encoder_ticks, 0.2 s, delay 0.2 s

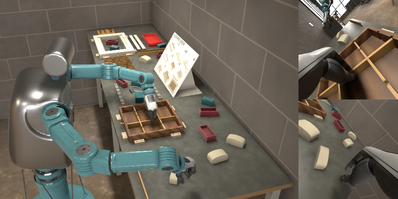R joints 113 76 -94 61 119 -63 -47, 574 -557 78, 7 4 -100, 90 44 8, 8, tips 15 30 125, 15 64 125, 7 44 74. L joints 94 10 -76 71 96 -61 -32, 571 -76 34, 2 -8 -100, -6 99 -8, 0, tips 15 -38 125, 16 -55 126, 7 -45 63. Torso joints 177. Base. Camera 219 -1374 978, 22 83 -52, 96 -26 -2
3329,2909,974,2743,3404,1328,1515,8,15,30,125,15,64,125,7,44,74,3120,2163,1188,2857,3142,1349,1687,0,15,-38,125,16,-55,126,7,-45,63,177,0,0,2048

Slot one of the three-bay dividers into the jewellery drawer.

3329,2909,974,2743,3404,1328,1515,8,15,30,125,15,63,125,7,44,75,3120,2163,1188,2856,3142,1349,1687,6,15,-30,125,15,-62,126,7,-45,65,177,0,0,2048
